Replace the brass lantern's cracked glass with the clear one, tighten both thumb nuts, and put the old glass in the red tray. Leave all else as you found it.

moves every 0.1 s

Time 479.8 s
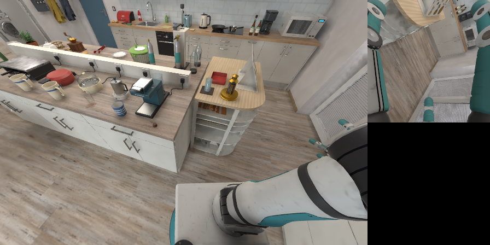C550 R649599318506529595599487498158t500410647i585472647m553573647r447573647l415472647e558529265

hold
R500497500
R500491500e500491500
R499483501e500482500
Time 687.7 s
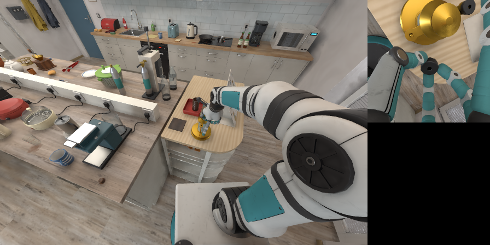C550 R535634378500596528600502492022t500483647i595469642m512517647r488516647l407470643e544527268

R475495510482493499500
R480503508483494500500
R488511506485495500500t500506498i501500499
R495518503487496500500
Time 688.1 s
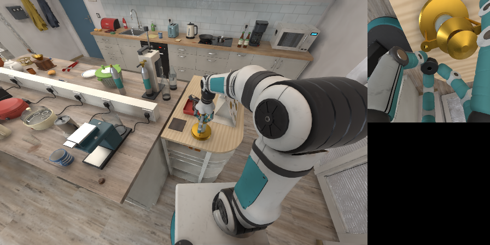C550 R527637381500600504600500501022t500483647i594470643m512517647r488516647l407470643e542530285

R499520500493497500500
R501518499i499500500r504495497
R501510498
hold
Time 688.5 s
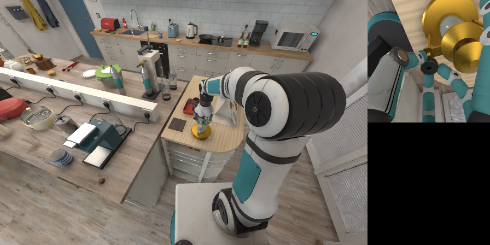C550 R527644380500600500600500503022t500483648i593470643m512517647r488516647l407470643e541531292

hold
hold
hold
R502499499
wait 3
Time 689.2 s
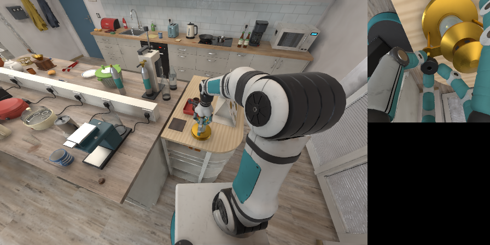C550 R527644381500600500600500503022t500483648i593470643m512517647r488516647l407470643e541531292

R501504498500500501500
R501508498501500502500
R501507498
R501504498
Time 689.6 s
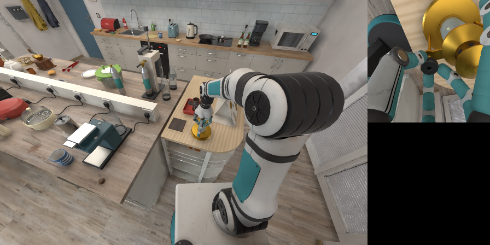C550 R527647380498600501600502503022t500483648i593470643m512517647r488516647l407470643e541532293

R501503499
R501503499
R501503499
R501503499500501500500
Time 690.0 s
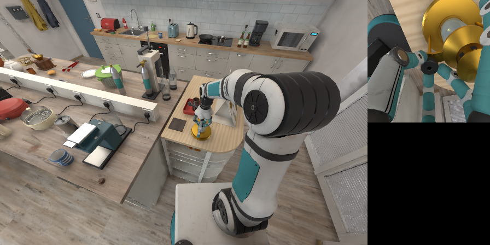C550 R527648380498600501600502503022t500483648i593470643m512517647r488516647l407470643e540532294

R501502499500508500500
R501500499500514500500
R501499499500517500500
R501500499500518500500t500507496r502495498
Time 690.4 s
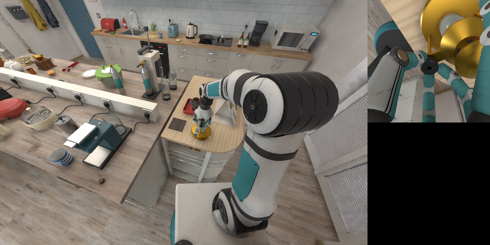C550 R527649381499600501599502485022t500483648i593470643m512516647r488516647l407470643e540532294

R501500499500518500500
R501499499500516500500
R501499499500510500500
hold
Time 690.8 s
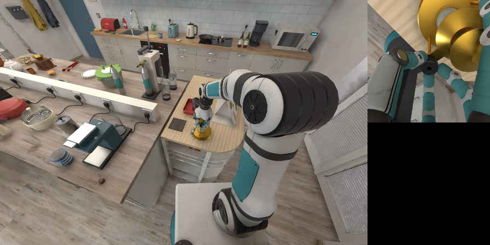C550 R527649381499600501593501463022t500483647i593470643m512516647r488516647l407470643e540532294

hold
Rt500505498m496497498r502496499
Rt500502499m499499499r501499499
Rt500499500m501500500r500501500
Rm501500500
Rt500499500m500501500r499501500
Rt500499500m500501500
Rt500497500m502503500r498502500
Rt500492500i506498496m504506500r496505500l494498496
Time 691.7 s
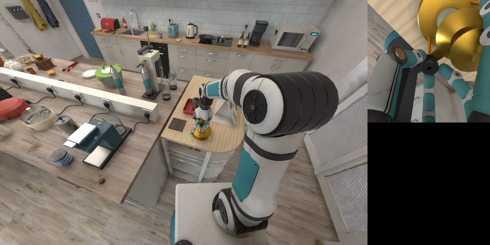C550 R527649381499600501593501463028t500480647i593470643m514519647r487519647l407470643e540532294

Ri512496493l488496492
Rt500494499i513496492m502503500r498503500l486495490
Rt500498499i511496492l487496490
Ri508497493m499499500
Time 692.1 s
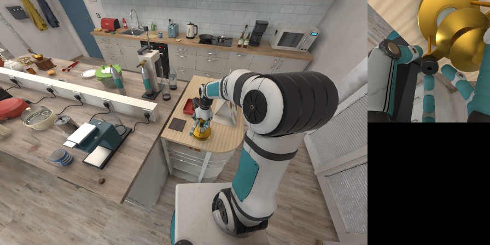C550 R527649381499600501593501463039t500473647i607465634m517523647r484522647l392465633e540532294

R501498498i506498494l495499496
R501492498i505499496l497499498
R501485499i503499498
R502479499501500499500l498499499
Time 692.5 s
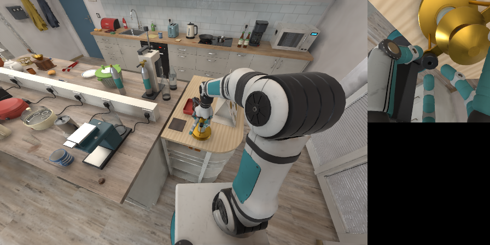C550 R527644380499600502593501463038t500473646i613463629m516522647r484522647l388464630e541531292

R503478499501497498500t500501500m498498500r501498500
R502486499501479498500t500505500m496496500r503495500
R501496499500459499500t500508500m495493500r505492500
R501499499499451499500t500511500m494491499r507491499
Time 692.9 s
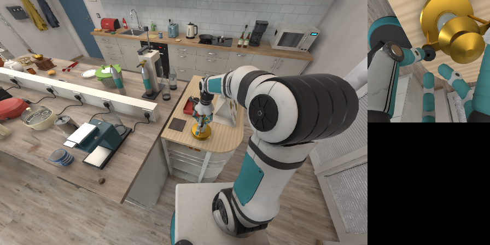C550 R527640381501600503600499504027t500479647i611464631m512517647r487517647l389464630e541531289

R501499499499450499500t500511500m493490499r507490499
R501499499500449499500t500502499m498497499r502497499l499500499
R501499499500449499500t500505497i499500500m496495497r504495497l501500500
R502499499500450499500t500502500i502500498m499499500r501499500l498500498
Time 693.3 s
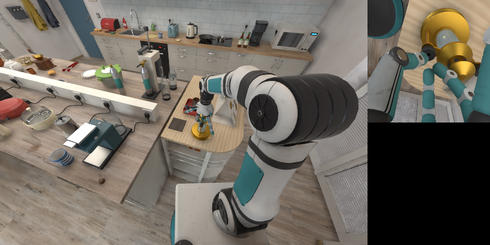C550 R527640381501600502569498573011t500486645i610464632m508510645r492511645l391464632e541531289

R501499499500450499500m498497501r502497501
R501499499499449499500t500502502l496499496
R501499499499449498500t500502499i503499497m499498499r501498499l497499497
R501500499500450499500t500507496i500499499m496495496r504495496l499499499
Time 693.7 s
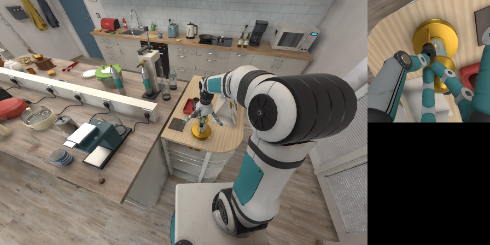C550 R527640381501600502498498600006t500489646i610465632m507508646r493508646l391465632e541531289

R501499499500450499500t500501500i504498496m499500500r501500500l496499496
R502499499500449499500i504499496l496499496
R501499499500449499500i504499496
R501499498499450499500i503499497l496499496
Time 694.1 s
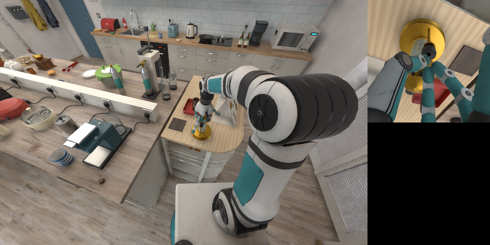C550 R527640381501600502429499571006t500490646i610464632m507509647r493509647l390465632e541531289

R501499498499450498500i502499498
R501499499500449499500
R501499499500449499500i503499497
R502499499500450499500
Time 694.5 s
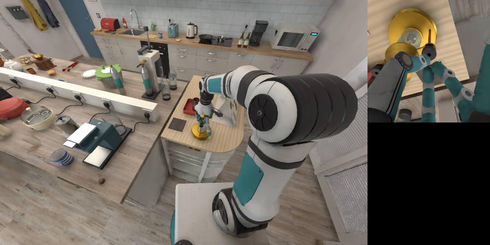C550 R527640381501600502400501501006t500490647i611464631m507509647r493509647l389464631e541531289

R501499499500450499500
R501499499500449499500
R501499499500449499500
R501499499500450499500
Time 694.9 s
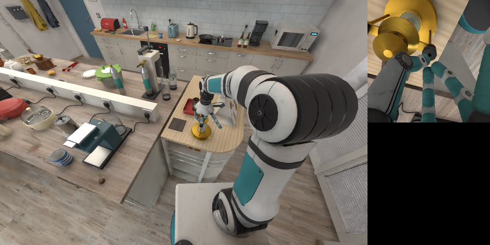C550 R527640381501600502428502431006t500490647i611464631m507509647r493509647l389464631e541531289

R501499498500450498500
R501499498500449498500
R502500499500453499500
R502506499500471500500
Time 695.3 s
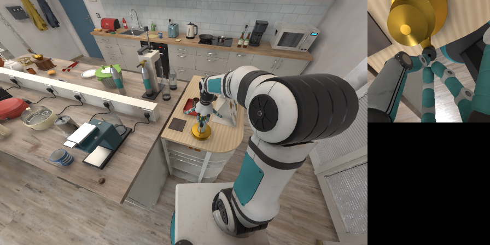C550 R527640381501600503490503401006t500490647i611464631m507509647r493509647l389464631e541531289

R501511499500490500500
R501508499
hold
hold
R501499498
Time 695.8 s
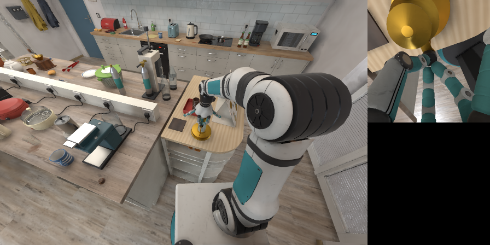C550 R527643381501600503493503400006t500490647i611464631m507509647r493509647l389464631e541531291

R501501498
R501508499
R501514499500503500500
R501510499500522501500
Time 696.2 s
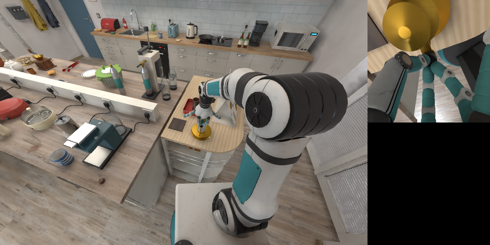C550 R527645381501600503493503400005t500490647i611464631m507508647r493508647l389464631e540531292

R502509500500542501500
R502509500500551501500
R501509500500552501500
R502509500500553501500m498502501
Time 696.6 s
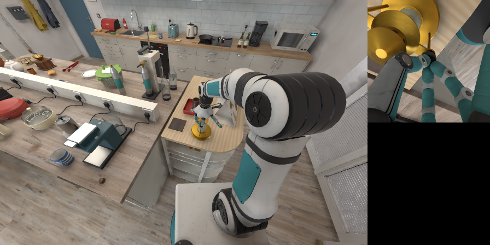C550 R527645381501600503430503429004t500490646i611464631m507507646r494507646l389464631e540531293

R502509500500553501500t500499500m498503501r500502501
R502509500500553501500r501503501
R502509499500553501500t500499501
R502509499500553501500t500499501m498504501
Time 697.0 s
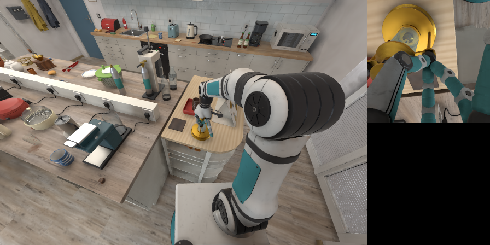C550 R527645381501600503400501501004t500490646i611464631m507507646r494507646l389464631e540531293

R502509499500552501500m497504502r501503502
R502509499500552501500t500498502
R502509499500553501500t500497502m497504502
R502509498500553501500
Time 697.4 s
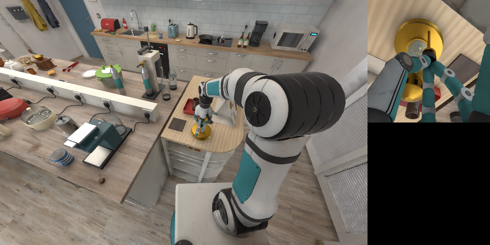C550 R527645381501600503430499572004t500491646i611464631m507507646r494508647l389464631e540531293

R502510498500553501500
R502510498500553501500r500501500
R502509498500553502500t500496502m496505502
R501510498500552502500
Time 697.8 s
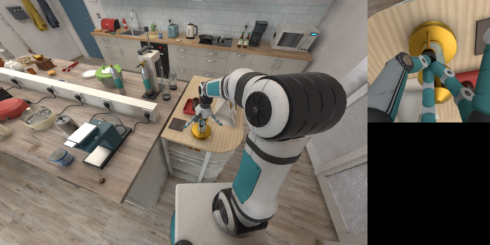C550 R527645381501600503502497600004t500491646i611464631m507508647r494508647l389464631e540531292

R501509498499552501500t500495502
R501509498499553501500m497506501
R502509498499553501500t500495502
R502509498500553502500
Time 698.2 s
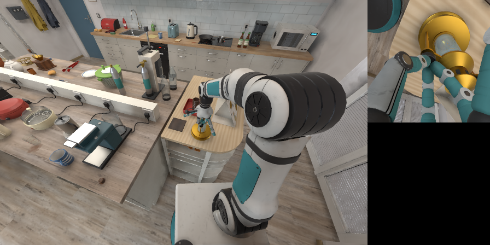C550 R527645381501600503573497569004t500491646i611464631m506507646r493508646l389464631e540531293

R501509498500553502500t500494503m499504501
R501509498499553502500r501501501
R501509498499553502500m500502501
R500509498500553501500m500501500r501502501
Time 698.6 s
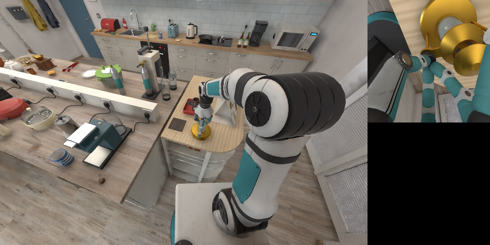C550 R527645381501600503600499496004t500490646i611464631m506507646r493508646l389464631e540531293

R500509498500552501500
R500509499500552502500t500494504m500502501
R500509499500553502500m499502501r501502502
R500509499500553501500t500493504
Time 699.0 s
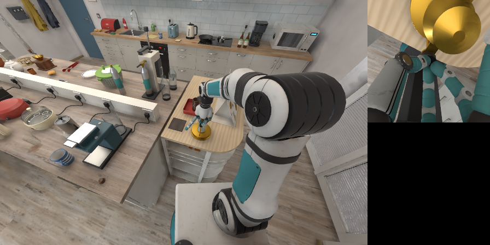C550 R527645381500600503568502426004t500491646i611464631m507507646r494508646l389464631e540531293

R500505499500539501500r500502502
R500499500500518500500m498503501
R501496500t500493503m499502501r499502501
Rm498500500r500501500
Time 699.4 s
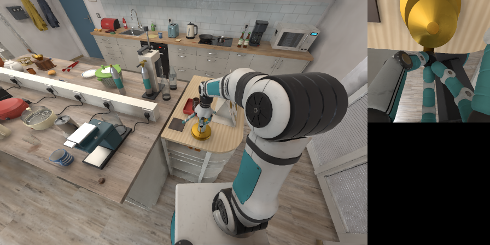C550 R527645380501600502538502407009t500486649i611464631m508509647r494509648l389464631e540531292

R501498499t500503498r500499499
Rt500505497
hold
R501499499500486500500
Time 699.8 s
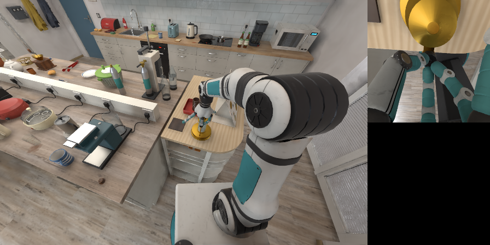C550 R527644380501600502538502407007t500488647i611464631m507509647r493509647l389464631e540531291

R501499499500465500500
R502499499500452499500t500501500
R502500499500448499500
R501500499499448499500
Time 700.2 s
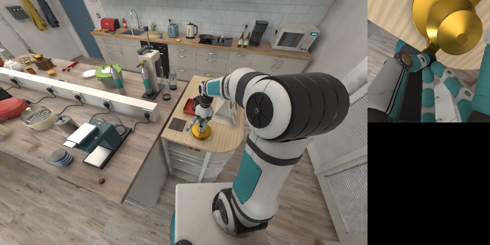C550 R527645380501600503586501449006t500489647i611464631m507508647r493509647l389464631e541531291

R501499499499448499500
R501499499500448499500
R501499498500448499500
R501499498500448499500
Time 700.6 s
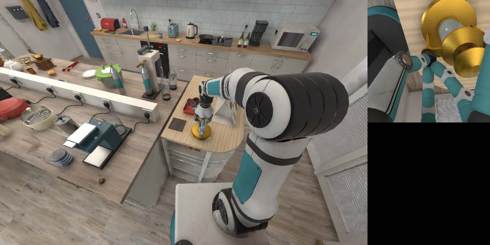C550 R527645380501600502597499525006t500489647i611464631m507508647r493509647l389464631e541531291

R501499499500448499500
R501500499499448499500
R501500499499448499500
R501499499500448499500
